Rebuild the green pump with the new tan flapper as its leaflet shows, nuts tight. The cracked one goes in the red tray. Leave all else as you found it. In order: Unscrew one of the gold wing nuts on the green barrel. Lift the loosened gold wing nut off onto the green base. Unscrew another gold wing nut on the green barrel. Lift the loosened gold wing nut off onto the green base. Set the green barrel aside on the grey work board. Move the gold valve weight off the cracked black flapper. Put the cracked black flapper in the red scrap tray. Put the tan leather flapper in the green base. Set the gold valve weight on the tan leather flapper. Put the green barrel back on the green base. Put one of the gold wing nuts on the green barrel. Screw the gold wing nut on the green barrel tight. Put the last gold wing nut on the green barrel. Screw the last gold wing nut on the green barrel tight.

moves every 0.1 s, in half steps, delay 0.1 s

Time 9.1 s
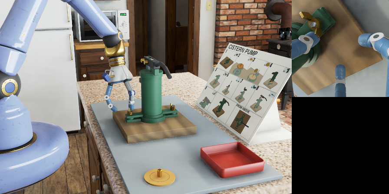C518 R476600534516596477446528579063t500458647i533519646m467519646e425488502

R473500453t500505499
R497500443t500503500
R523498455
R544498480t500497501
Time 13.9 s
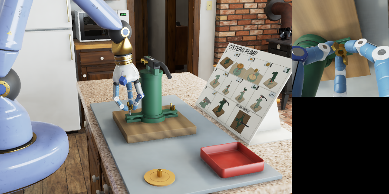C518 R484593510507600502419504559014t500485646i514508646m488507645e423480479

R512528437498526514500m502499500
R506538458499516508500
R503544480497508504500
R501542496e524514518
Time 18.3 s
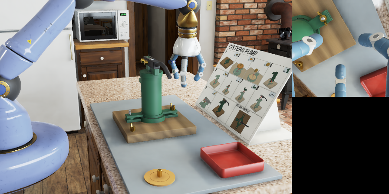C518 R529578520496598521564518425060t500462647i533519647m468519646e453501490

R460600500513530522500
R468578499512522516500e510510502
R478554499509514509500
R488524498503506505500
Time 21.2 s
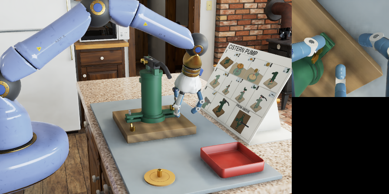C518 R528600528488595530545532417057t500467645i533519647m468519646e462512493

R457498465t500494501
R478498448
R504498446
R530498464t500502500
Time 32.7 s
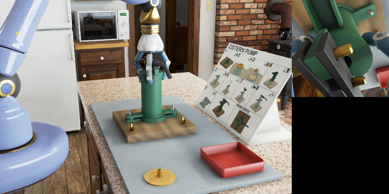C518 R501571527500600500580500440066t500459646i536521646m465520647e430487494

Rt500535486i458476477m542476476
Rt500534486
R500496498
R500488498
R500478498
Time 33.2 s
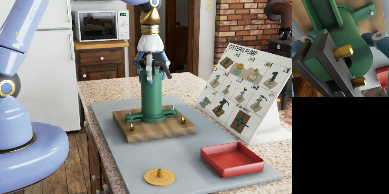C518 R501571527500600500580500440064t500461646i535520646m465520646e430487494

R500470500
R498462500
R498456500
R498456500
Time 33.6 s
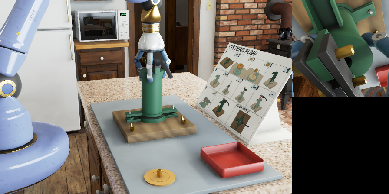C518 R501568527499600499580500440064t500461646i535521646m465520646e430486493

R498440500
R496440499
R496448497
R496462497
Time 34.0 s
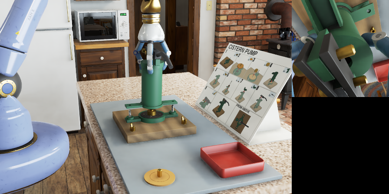C518 R501560527500600500580500440064t500461646i535521646m465520646e429485492

R498470498
hold
hold
hold
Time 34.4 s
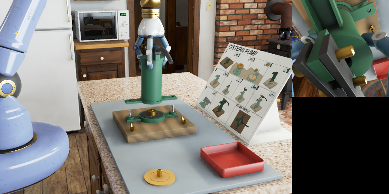C518 R502558527500600500580500440064t500461646i535521646m465520646e428485492

R484484526500490498500
R471486554500480498500
R462488577498474498500
R459488583498470498500
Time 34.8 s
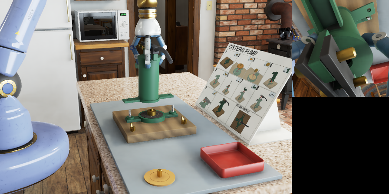C518 R497559536500600499587499450064t500461646i535521646m465520646e427486495

R459488583500468498500
R457488584500470498500
R457488584498470498500
R459488585498470498500
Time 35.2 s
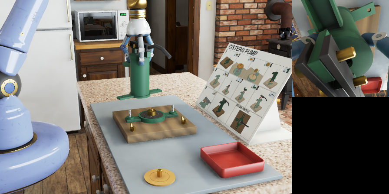C518 R490560552501600499595498468064t500461646i535521646m465520646e427487499

R459488583500470498500
R459492581500470498500
R464504565500474498500
R473520546500482498500
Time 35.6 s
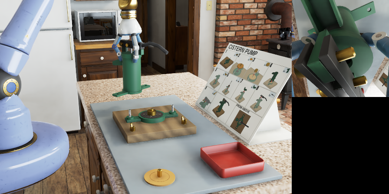C518 R481563572503600498600497492064t500461646i536520646m465520646e427493510

R484532524500490498500
R495540509
R498542500500498498500
R497536495
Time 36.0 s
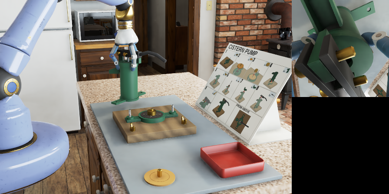C518 R479575576503600498600497497064t500461646i536521647m465520646e428496513

R497522495
R497508495e495502507
R499498496
R499494496
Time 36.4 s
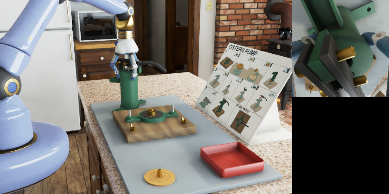C518 R479581575503600499600497497064t500461646i536521647m465520646e428497515

R499496496
R498500498
hold
R501500496
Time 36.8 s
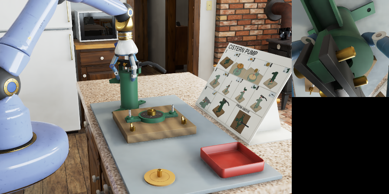C518 R479582576504600499600496497064t500461646i536521646m466520646e427497515

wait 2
R501514496t500517495i476486492m523487492
R501514496500502500500t500500501i499500500m500500501
Rt500499500i501500500m499500500
Rt500499500i500501500m499500500
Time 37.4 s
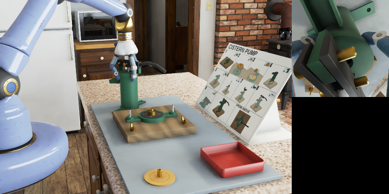C518 R479582575504600499600496496067t500459646i538521647m465520647e428497515

Rt500499500i500501500m499501500
Rt500499500i501501500m498502500
Rt500492500i506504500m493504500
R500496500t500484500i512507500m488507500
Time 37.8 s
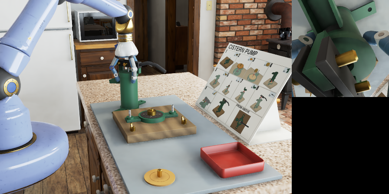C518 R479583575504600499600496496071t500458646i539522647m463521646e428497515

R500476500500500502500t500482500i515509500m485508500
R500456502502504502500i510506500m489506500
R500446502501506504500t500495500i504503500
R500442502501506504500
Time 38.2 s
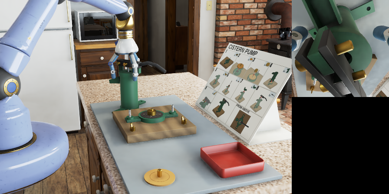C518 R479579575503600499600497495105t500439646i553531647m449529647e428497514

R500438502501506504500m499501500
R500434500502508502500
R501432494500508502500
R500432488500508500500
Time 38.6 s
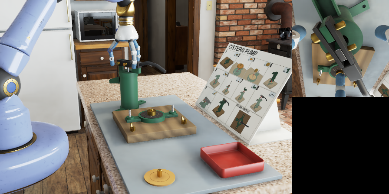C518 R479564576500600500599500489108t500438647i554531647m447531647e427495512

R501446478
R500462472
R501482480
hold
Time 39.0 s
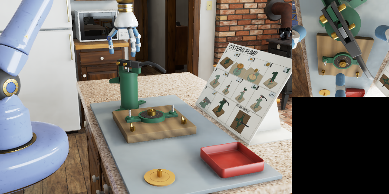C518 R479554571500600501599500486108t500438647i554531647m447531647e426492508

R500500500
hold
R499498494t500503500i499499500m502499500
R499498467500494500500t500509500i494496500m507496500
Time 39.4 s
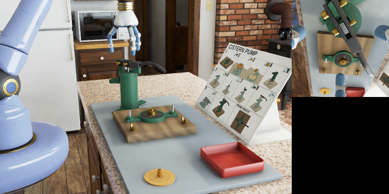C518 R479554571500600500599500486108t500438647i554531647m447531647e426492508

R500496435500486500500t500512500i491494500m510494500
R501492403500480500500i490494500m510494500
R504494385500476502500t500505500i490494500m510494500
R511508378498474502500t500503500i490494500m510494500
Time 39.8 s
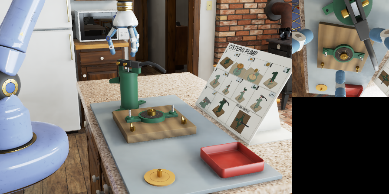C518 R479553555501600501600499498085t500450647i544525647m457525647e421484495

R522526382498474502500t500504500i491495500m504498500
R541554405498476500500t500509500i495498500m504498500
R555580430498478500500t500505500i497498500
R564596453498480500500t500505500m503498500
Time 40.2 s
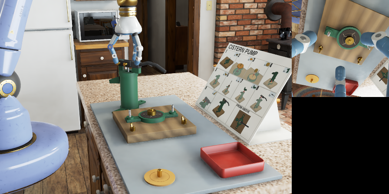C518 R484559535500600501599500514069t500455647i535520647m464521647e419481487

R564602463498482500500i495497499m504497499
R556604476500488500500t500509498i487493496m512493496
R545604487500492500500t500502500i498499500m502499500
R529588494500496498500i504503501m497502501
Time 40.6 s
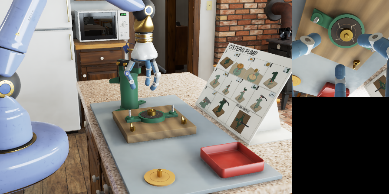C518 R497580527499600500596501527055t500462646i529517646m470517645e431486491

R514564500t500497501m494504502
R506534503
hold
Ri501500500
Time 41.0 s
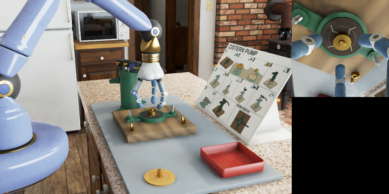C518 R501595526500600500596500528061t500461647i533519647m467519647e438491495

hold
hold
hold
R500514500t500506500i495497500m505497500
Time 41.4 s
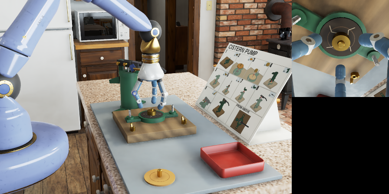C518 R501595526500600500596500528062t500461647i533519647m467520647e438491495

R500528500t500511500i490494500m510494500
R502532502t500512500i490494500m511494500
R500526502t500512500i489494500m511494500
R500516500t500512500i489494500m511493500
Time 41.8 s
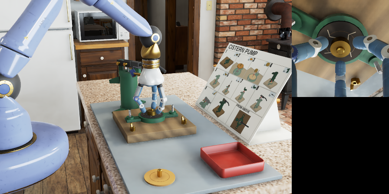C518 R501601527500600500596500528036t500475647i523513647m478513647e440493496

Rt500506500i494497500m505497500
Rt500503498i496497497m505497497
Rt500505496i492495495m508495495
Rt500508496i490494494m510494494
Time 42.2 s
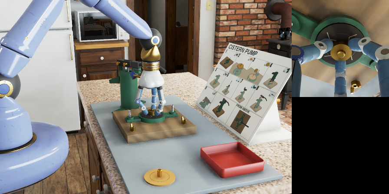C518 R501601527500600500596500528027t500479646i519510646m482511646e441494497

R498496500i491495496
R498484500t500507497
R500470500m509495496
R500460498
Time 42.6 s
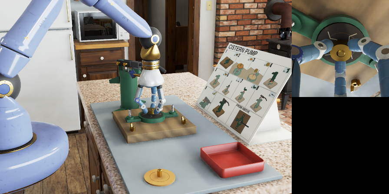C518 R501598527500600500596500528026t500479646i519510646m482510646e439492496

R502460490
R509472465
R518488438
R524500421
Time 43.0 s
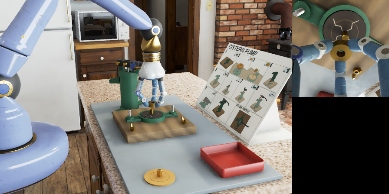C518 R503593520500600500596500528026t500479646i519510646m482511646e438490492

R523506419
R518520434
R511534455
R505542479e517514509
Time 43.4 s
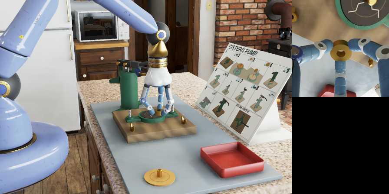C518 R507597506500600500596500528026t500479646i519510646m482511646e441490487

R501542492e516514515
R500536500e515512510
R500526500
R500514500
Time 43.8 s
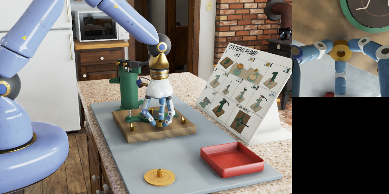C518 R507605505500600500596500528026t500479646i519510646m482511646e444493489

hold
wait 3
Rt500503499i495498498m504497498
Rt500501500i499500500m501500500
Rt500499500i501500500m499500500
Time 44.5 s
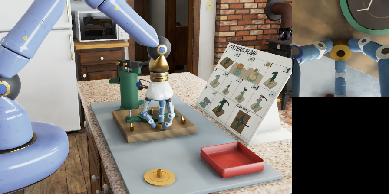C518 R507605505500600500596500528027t500479646i519511646m481511646e444493489

Rt500498500i502501500m499501500
Rt500498500m498501500
R500494500t500497500i502501500
R500472500t500497500i503502500m497502500
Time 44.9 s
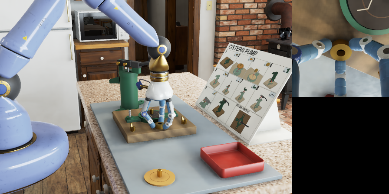C518 R507605505500600500596500528032t500476646i521511646m479512646e444493489

R497450504t500497500
R493446521t500498500m498502500
R487456545i501501500m498501500
R481478568t500499500
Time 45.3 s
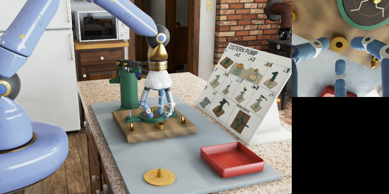C518 R506595510500600500596500528038t500473646i523513646m477514646e439490489

R477494581
R478502578
R482502562
R491502535
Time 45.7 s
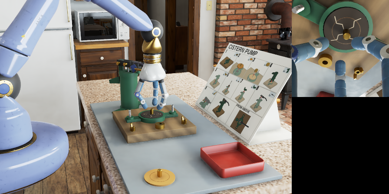C518 R501594525500600500596500528039t500472646i524513646m476514646e438491495

hold
R500498500
hold
hold
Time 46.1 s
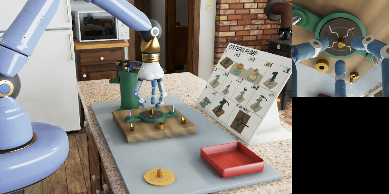C518 R501594527500600500596500528039t500472646i524513646m476514646e438491496

hold
R500514500t500504500i496498500m504498500
R500528500
R502530500t500504500m504498500
R502524500t500504500i496498500m504498500
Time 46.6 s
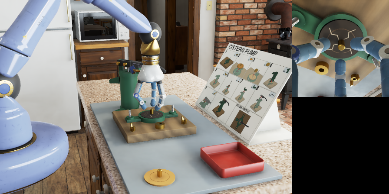C518 R501598527500600500596500528033t500476646i521512646m479512646e439493497

R500514500t500504500i496498500m504498500
Rt500504500i496498500m504497500
Rt500504500i496498500m504497500
Rt500504500i496498500m504497500
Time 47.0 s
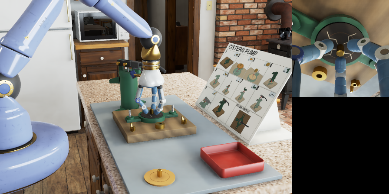C518 R501600527500600500596500528023t500481646i517510646m483510647e440493497

Rt500504500i496498500m504498500
Rt500504500i496498500m504498500
Rt500504500i496497500m504498500
Rt500504500i496497500m504497500
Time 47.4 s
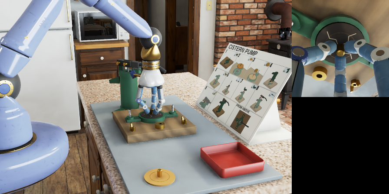C518 R501600527500600500596500528014t500485646i513508646m487507647e440493497

Rt500504500i496497500m505497500
R498498500t500501499i497498498m503498498
R498490500t500504497i493496495m507496495
R500478500t500508495i489494492m511494492
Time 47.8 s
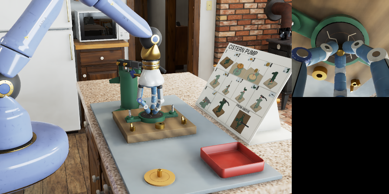C518 R501600527500600500596500528009t500487647i511506647m489506647e439493497

R502460500i489495494
R503450494m510495494
R518452472i490495495
R537466447
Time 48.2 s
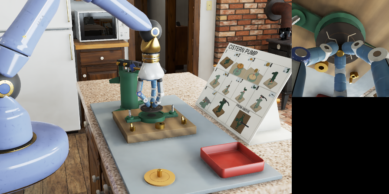C518 R502592526500600500596500528007t500488646i510506646m490506646e437490494

R555484421
R566498403
R571504394
R573504392
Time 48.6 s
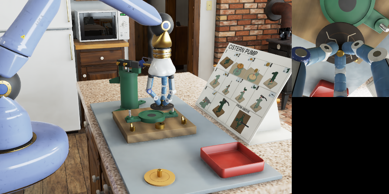C518 R514589509500600500596500528007t500488646i510506646m490506646e444492487

R573504394
R573504394
R571504392
R571504392
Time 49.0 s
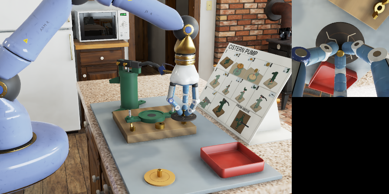C518 R530590486499600501596500528007t500488646i510506646m490506646e456500479

R573504392
R573506396
R565512405
R555520419498500498500
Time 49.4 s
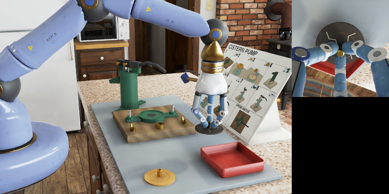C518 R545591463499600501596500528007t500488646i510506646m490506646e468513468

R534534449
R518544476
R505530495
hold
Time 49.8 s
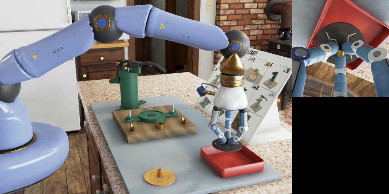C518 R552598454500600500596500528007t500488646i510506646m490506646e473522464

R500498500
hold
R500500500
R500504500
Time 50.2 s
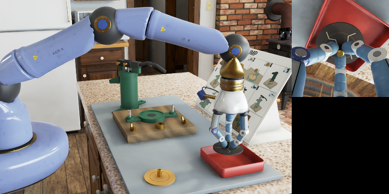C518 R552599454500600500596500528007t500488646i510506646m490506646e472521464

R499522504
R501540506502500502500
R503544507504500503500
R504540503
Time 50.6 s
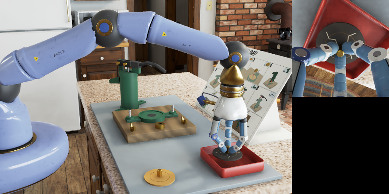C518 R552604455499600501596500528007t500488646i510506646m490506646e473523464

R502530502
R500520502
R500510500
Ri490494494m509494495
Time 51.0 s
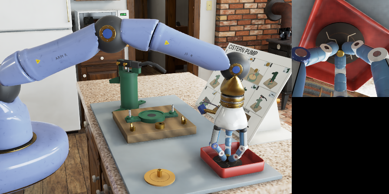C518 R553610455499600502596500528007t500488646i510506646m490506646e475527464

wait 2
Rt500504499i495497498m505497498
Rt500501500i500500501m501500500
Rt500499500i501501500m499501500
Rt500498499i501501499
R500500500t500498499i501501499m498501499
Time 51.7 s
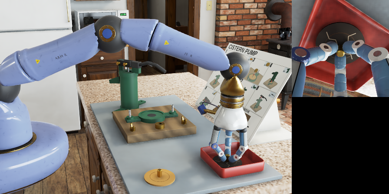C518 R553610455499600502596500528011t500486646i512507646m489506646e475527464

R500490500t500497500i502501500m498501500
R498470500t500491500i508505500m492505500
R496454499t500490501i510506501m490506501
R481452493t500492501
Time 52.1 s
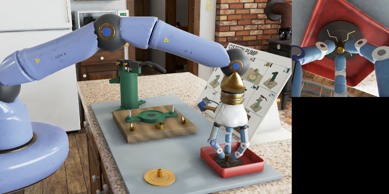C518 R552605455499600502596500528026t500478646i518510646m482510646e474524464

R460458486
R429472475i502501500e453420505
R408484466
R396492464
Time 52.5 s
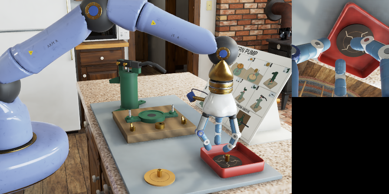C518 R539599450500600502596500528035t500474647i522513647m478513647e464508464

R394494463
R398498464498500502500
R402502465
R406506467
